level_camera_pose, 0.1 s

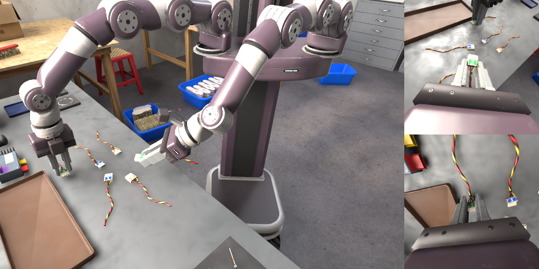R -393 512 535, -4 100 -4, 75 6 65, 20. L -145 462 522, -82 58 2, 4 1 100, 22. Camera 542, 0 59 81, 100 -1 0
R402628384496600496575506565020 L464615381418558502504501600022

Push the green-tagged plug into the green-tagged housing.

R409622384497600496565505576000 L464615381418558502503501600000
